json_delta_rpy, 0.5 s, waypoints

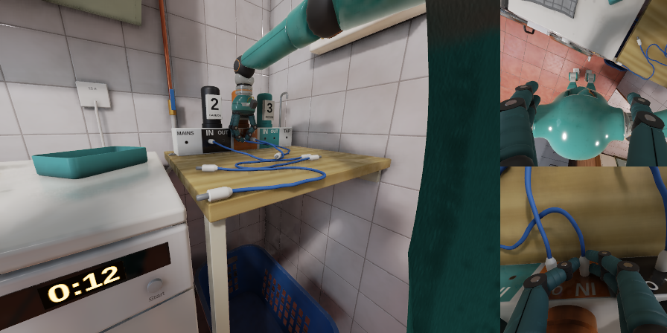R 551 -566 903, 5 -2 -100, 38 93 0, 8, tips 0 -13 144, 12 10 146, -12 14 146. L 304 -5 1259, 0 0 -100, 0 -100 0, 126, tips 0 75 145, 12 -74 147, -12 -74 147. Base. Camera 150 -75 948, 58 -78 -24, -80 -60 0

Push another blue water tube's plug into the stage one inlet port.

{"right": {"position": {"x": -11.6, "y": 4.9, "z": 29.6}, "rotation": {"roll": 0.0, "pitch": -0.2, "yaw": -4.5}, "grip": 0.23, "thumb": {"thumb_x": 0.0, "thumb_y": -9.9, "thumb_z": 0.7}, "index": {"index_x": 0.0, "index_y": 11.8, "index_z": -0.1}, "middle": {"middle_x": 0.0, "middle_y": 8.1, "middle_z": 0.0}}, "left": {"position": {"x": -0.2, "y": 0.1, "z": 0.0}}}
